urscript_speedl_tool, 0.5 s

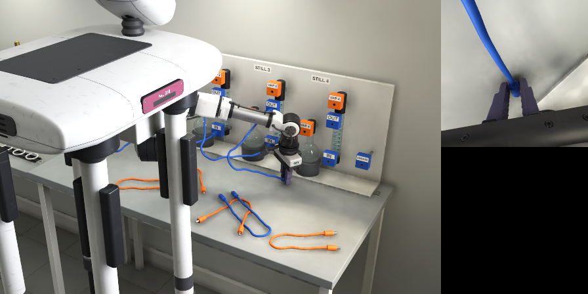R 235 979 1728, 0 99 13, -40 -12 91, 18. Base. Camera 999, 0 44 90, 100 -1 0

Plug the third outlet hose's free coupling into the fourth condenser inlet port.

speedl(in_tool([-0.004, -0.002, -0.035, 0.01, -0.02, -0.03]), a=5)
rq_move(255)
set_base([0.000, 0.000, 0.000])
